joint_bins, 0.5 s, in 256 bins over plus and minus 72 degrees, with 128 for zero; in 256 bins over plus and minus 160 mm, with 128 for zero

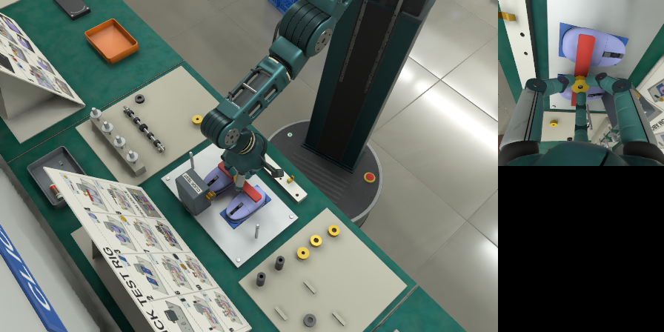R joints 12 39 34 13 -105 23, 516 -73 77, 8 -7 -99, 81 -57 11, 21, tips 0 -19 151, 15 9 151, -18 10 152. Torso joints 838. Base. Camera 971 211 1051, -44 -25 -86, -54 84 3

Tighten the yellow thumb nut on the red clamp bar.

133 109 164 161 156 222 12 128 128 128 128 128 128 128 129 128 128 128 128 128
